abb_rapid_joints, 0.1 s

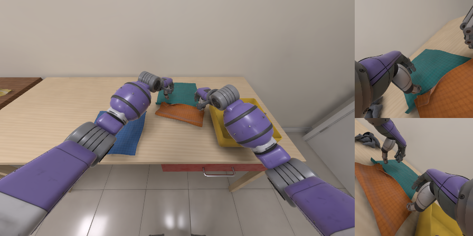R joints 63 24 -33 97 19 -64 24, 637 -110 882, 27 6 -96, 94 21 28, 45, tips 15 17 124, 21 77 125, 4 77 125, -13 78 122. L joints 81 11 -41 60 29 -48 12, 735 46 878, 26 -9 -96, -91 32 -28, 45, tips 15 -17 124, 21 -77 125, 4 -77 125, -12 -77 122. Torso joints 412. Base. Head 0 48. Camera 172 0 1290, 67 0 -74, 0 -100 0
T_ROB_R: MoveAbsJ [62.7,23.7,-32.7,96.8,19.0,-64.0,23.9], vmax, fine, tool0;
T_ROB_R: g_MoveTo 44.8;
T_ROB_R: Set_thumb [14.6,17.2,124.1];
T_ROB_R: Set_index [21.2,76.8,125.1];
T_ROB_R: Set_middle [3.8,77.1,125.2];
T_ROB_R: Set_ring [-12.7,77.5,121.8];
T_ROB_L: MoveAbsJ [81.4,10.5,-40.6,60.0,28.8,-47.9,11.7], vmax, fine, tool0;
T_ROB_L: g_MoveTo 45.1;
T_ROB_L: Set_thumb [15.0,-16.8,124.4];
T_ROB_L: Set_index [20.7,-76.9,125.3];
T_ROB_L: Set_middle [3.8,-76.8,125.0];
T_ROB_L: Set_ring [-12.5,-77.4,121.7];
Set_torso [411.7];
Set_base [0.0,0.0,0.0];
Set_head [0.1,48.0];

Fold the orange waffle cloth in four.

T_ROB_R: MoveAbsJ [61.5,22.9,-33.3,97.3,17.3,-63.8,24.9], vmax, fine, tool0;
T_ROB_R: g_MoveTo 44.7;
T_ROB_R: Set_thumb [14.6,17.0,124.1];
T_ROB_R: Set_index [21.1,76.9,125.1];
T_ROB_R: Set_middle [3.9,77.2,125.2];
T_ROB_R: Set_ring [-12.7,77.7,121.9];
T_ROB_L: MoveAbsJ [77.6,14.4,-41.9,69.7,27.5,-51.0,15.8], vmax, fine, tool0;
T_ROB_L: g_MoveTo 44.6;
T_ROB_L: Set_thumb [14.9,-16.8,124.4];
T_ROB_L: Set_index [20.7,-76.3,125.3];
T_ROB_L: Set_middle [4.5,-76.9,125.0];
T_ROB_L: Set_ring [-12.4,-77.6,121.7];
